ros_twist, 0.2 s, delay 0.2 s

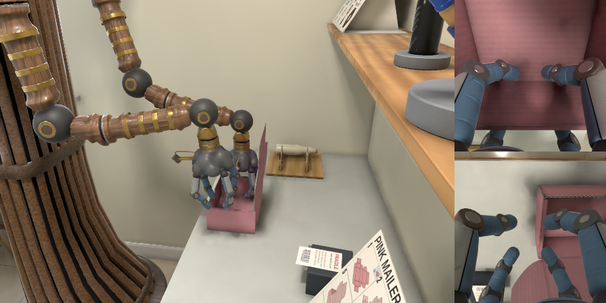R 583 -125 902, 10 6 -99, 69 71 12, 60, tips 0 -40 179, 39 0 179, 0 39 179, -39 0 178. L 616 133 784, 0 0 -100, -71 -71 0, 53, tips 0 36 178, 35 0 178, 0 -36 178, -36 0 178. Base. Camera 804 -1079 1490, -18 90 -40, 98 19 -2

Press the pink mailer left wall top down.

right_twist: {linear: {x: -0.001, y: 0.003, z: 0.002}, angular: {x: 0.00, y: 0.00, z: 0.00}}
right_gripper: {position: 0.060}
right_thumb: {thumb_x: 0.000, thumb_y: 0.000, thumb_z: 0.000}
right_index: {index_x: 0.000, index_y: 0.000, index_z: 0.000}
right_middle: {middle_x: 0.000, middle_y: 0.000, middle_z: 0.000}
right_ring: {ring_x: 0.000, ring_y: 0.000, ring_z: 0.000}
left_twist: {linear: {x: -0.002, y: 0.008, z: 0.002}, angular: {x: 0.00, y: 0.00, z: 0.00}}
left_gripper: {position: 0.055}
left_thumb: {thumb_x: 0.000, thumb_y: 0.000, thumb_z: 0.000}
left_index: {index_x: 0.000, index_y: 0.000, index_z: 0.000}
left_middle: {middle_x: 0.000, middle_y: 0.000, middle_z: 0.000}
left_ring: {ring_x: 0.000, ring_y: 0.000, ring_z: 0.000}
cmd_vel: {linear: {x: 0.000, y: 0.000}, angular: {z: 0.00}}
